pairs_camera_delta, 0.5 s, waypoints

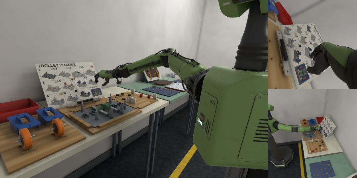R -239 -43 1040, -46 56 69, -86 -47 -19, 32, tips 15 23 124, 23 71 125, 7 71 125, -10 40 66. Base. Camera 383, 6 -96 -26

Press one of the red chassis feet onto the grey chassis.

position x=+70 y=-24 z=+66 rotation rx=+9.3 ry=+27.4 rz=+16.0 grip=-1 thumb thumb_x=+0 thumb_y=+0 thumb_z=+0 index index_x=+0 index_y=+0 index_z=+0 middle middle_x=+0 middle_y=+0 middle_z=+0 ring ring_x=+0 ring_y=+0 ring_z=+0 | base forward=+0 left=+0 turn_left=+0.0
